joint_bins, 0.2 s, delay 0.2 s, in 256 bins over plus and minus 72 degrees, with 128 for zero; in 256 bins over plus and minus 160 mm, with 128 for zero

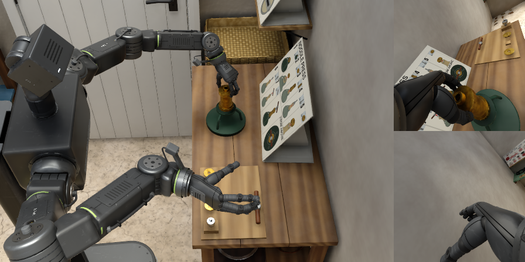R joints -8 124 21 135 -153 71 15, 525 -303 626, 96 27 -4, 27 -96 2, 81, tips 13 -10 103, 18 89 104, 3 90 105, -11 90 102, -24 88 86. L joints 57 57 -62 56 109 -60 -64, 575 423 183, -1 1 -100, -67 74 1, 51, tips 13 -8 105, 20 -72 105, 5 -72 105, -8 -34 49, -18 -34 44. Torso joints 853. Base. Camera 410 -873 1473, 2 65 -76, 100 -8 -4

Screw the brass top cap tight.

128 128 128 128 128 128 128 255 128 128 128 128 128 128 128 128 128 128 128 128 128 128 128 126 132 128 136 126 136 139 177 128 129 128 128 126 128 128 126 128 128 128 128 128 128 128 128 128 128 128
